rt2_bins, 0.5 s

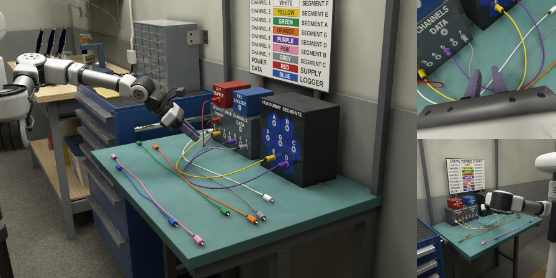R 752 212 106, 69 -14 -71, -21 -98 -1, 23. Base. Camera 569 -1188 563, 15 94 -32, 98 -17 -4

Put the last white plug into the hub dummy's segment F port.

0 167 41 127 128 128 56 202 128 128 128
